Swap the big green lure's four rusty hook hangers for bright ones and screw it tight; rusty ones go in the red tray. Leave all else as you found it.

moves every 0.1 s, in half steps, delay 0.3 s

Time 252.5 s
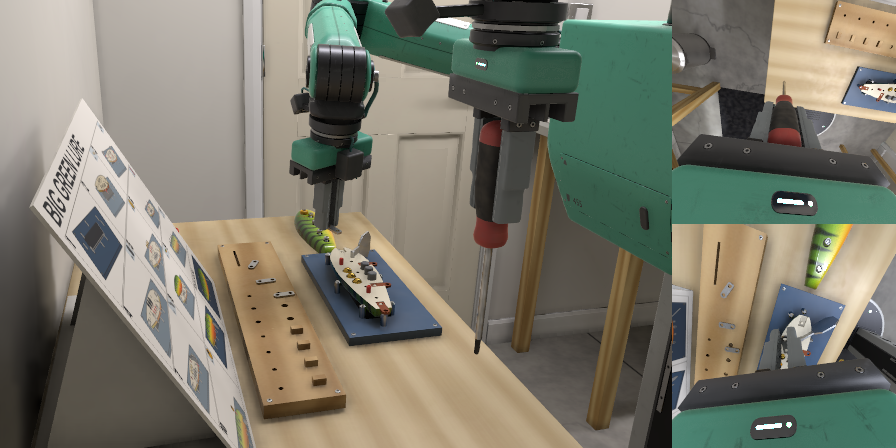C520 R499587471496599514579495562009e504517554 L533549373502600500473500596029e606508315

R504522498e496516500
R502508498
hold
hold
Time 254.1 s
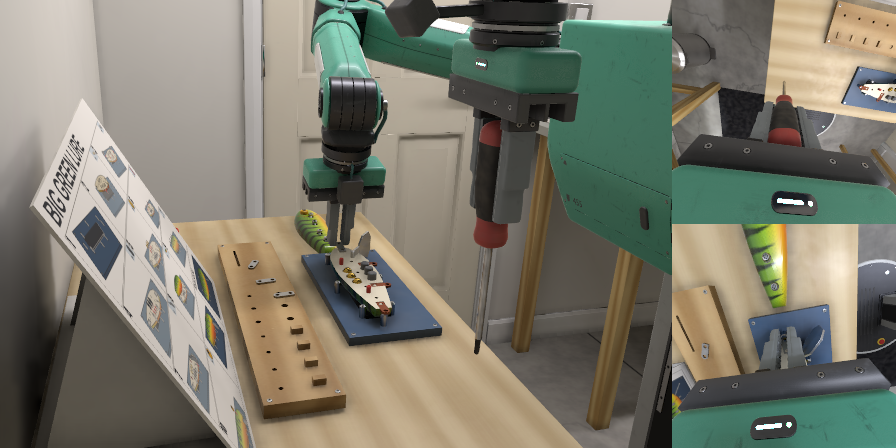C520 R503598480496598518597499526009e505521560 L533549373502600500473501596029e606508315

hold
hold
R504500498
hold
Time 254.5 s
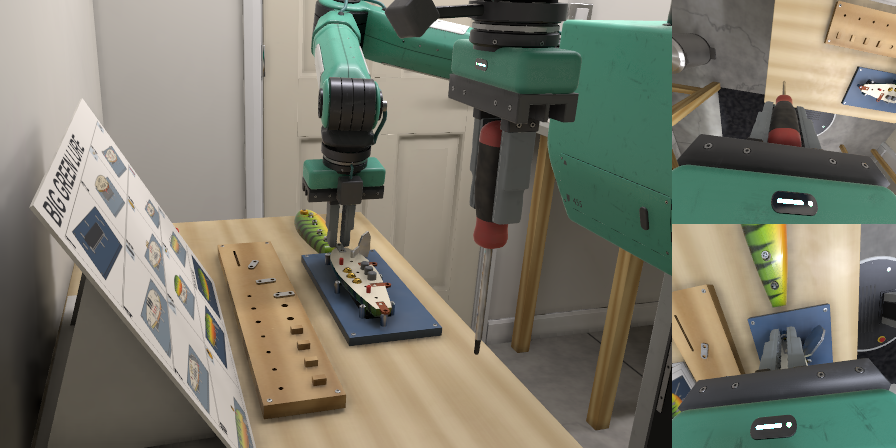C520 R503598480497599516597499526009e505522561 L533549373502600500473500596029e606508315

hold
R504498500508500503500
R504496500514500505500
R502496498512500503500
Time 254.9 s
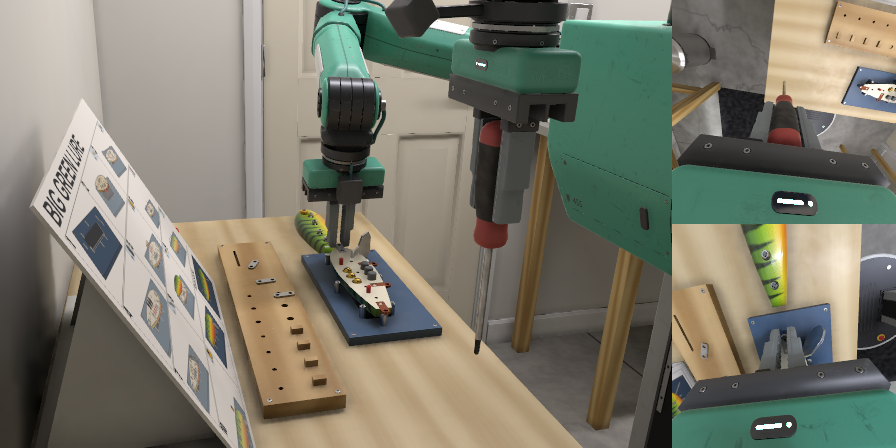C520 R503599480497599514597499526009e505522562 L533549373502600500473500596029e607508315

hold
hold
R504500498
R504502498498500500500
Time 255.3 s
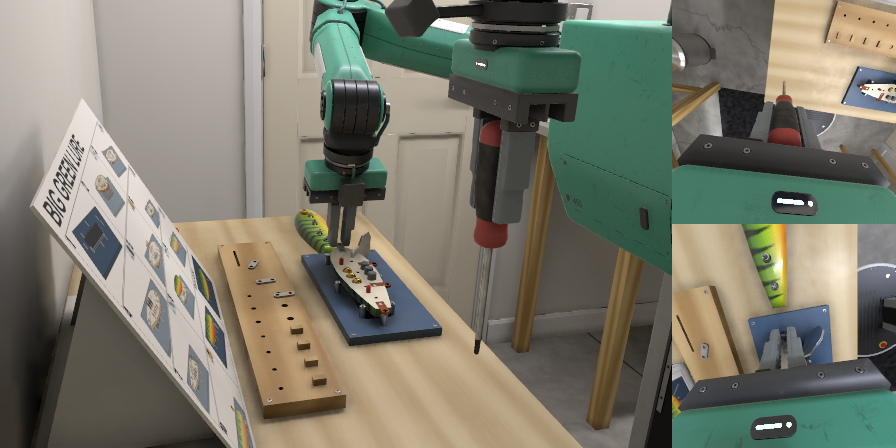C520 R503598480495598520597499526009e504521557 L533549373502600500473501596029e606508315

R502502498496500500500
hold
hold
hold
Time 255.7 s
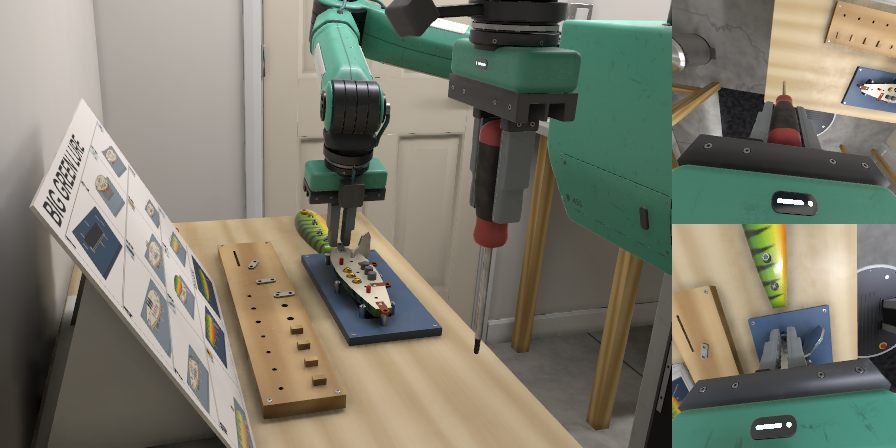C520 R503598480495598521597499526009e504521557 L533549373502600500473501596029e606508315

R504500500500500500506
hold
hold
hold
